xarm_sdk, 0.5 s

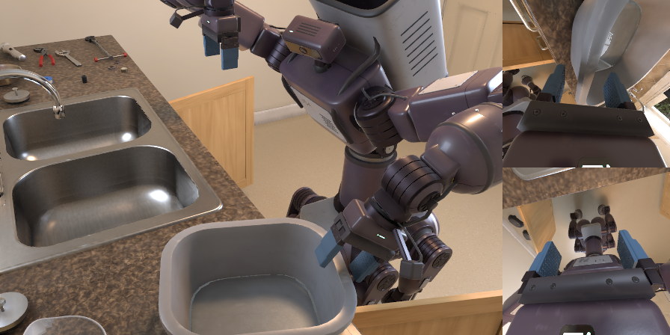R 530 -17 282, 0 0 -100, 0 -100 0, 94. L 569 558 121, 51 -18 -84, 80 -28 54, 64. Camera 963 1016 671, -38 -76 -53, -90 44 0
right.set_servo_cartesian([529.9, -17.4, 282.0, 180.0, 0.1, 0.0])
right.set_gripper_position(850)
left.set_servo_cartesian([568.7, 558.5, 120.9, 147.4, -0.1, 70.7])
left.set_gripper_position(580)

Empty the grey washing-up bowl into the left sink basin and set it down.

right.set_servo_cartesian([529.5, -17.6, 282.5, 180.0, 0.1, 0.0])
left.set_servo_cartesian([590.3, 548.1, 85.0, 147.3, -0.2, 70.7])
left.set_gripper_position(427)
